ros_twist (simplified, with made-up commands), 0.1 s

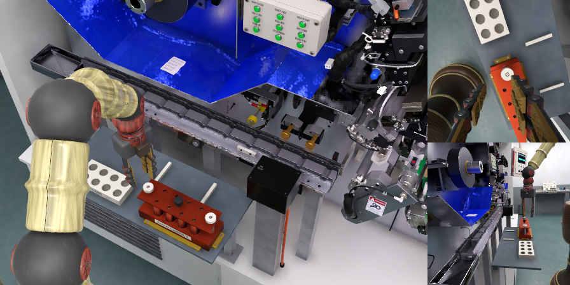R 424 354 189, 0 0 -100, 100 -2 0, 42. Base. Camera -29 -457 1428, 42 47 -78, 73 -68 -2

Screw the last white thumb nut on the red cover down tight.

twist: {linear: {x: -0.016, y: -0.005, z: 0.049}, angular: {x: 0.00, y: 0.01, z: 0.51}}
gripper: {position: 0.042}
cmd_vel: {linear: {x: 0.000, y: 0.000}, angular: {z: 0.00}}
